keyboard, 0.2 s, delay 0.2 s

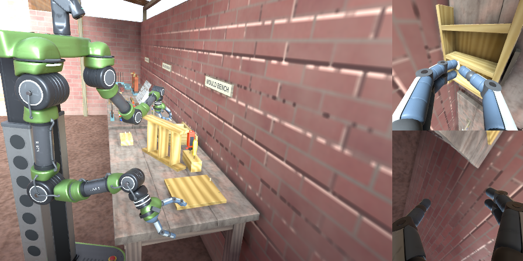R -22 630 802, 83 50 25, 21 -70 68, 104, tips 0 -61 145, 12 60 147, -12 60 147. L -172 535 1881, 59 74 32, -74 65 -14, 2, tips 0 10 145, 12 -9 147, -12 -8 146. Base. Camera 745, 3 31 95, 100 -8 0

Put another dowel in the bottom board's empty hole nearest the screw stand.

L> d33 r23 s26 i1 q6 l5 x2
